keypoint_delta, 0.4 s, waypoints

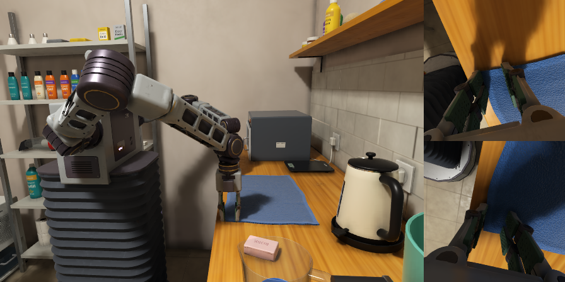R 48 413 788, 1 100 -1, 100 -1 -10, 34. L 84 413 1194, 1 100 -1, 100 -1 -9, 36. Camera 434, -1 21 98, 100 3 0

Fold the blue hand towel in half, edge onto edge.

R499506500508500499488500501 L501506499488501503508499502
